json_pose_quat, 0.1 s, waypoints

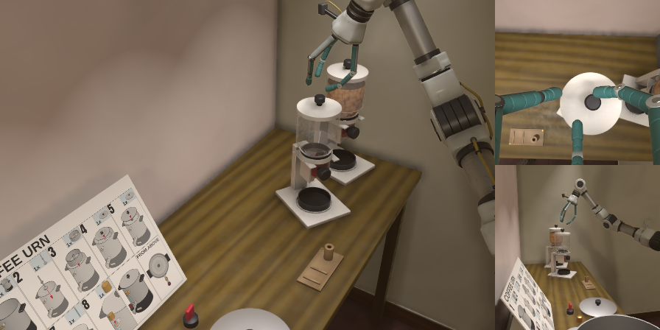R 462 -758 433, 37 -19 -91, -78 -59 -19, 48, tips 0 -30 200, 27 15 200, -26 15 199. Base. Camera 513 465 986, 9 -82 -56, -99 -11 -1
{"arm": {"position": [0.462, -0.758, 0.433], "rotation": [0.001, -0.866, 0.453, -0.212], "gripper": 0.048, "thumb": [0.000, -0.030, 0.200], "index": [0.027, 0.015, 0.200], "middle": [-0.026, 0.015, 0.199]}, "base": [0.000, 0.000, 0.000]}

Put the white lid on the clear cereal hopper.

{"arm": {"position": [0.473, -0.724, 0.436], "rotation": [0.000, -0.858, 0.446, -0.256], "gripper": 0.047}}
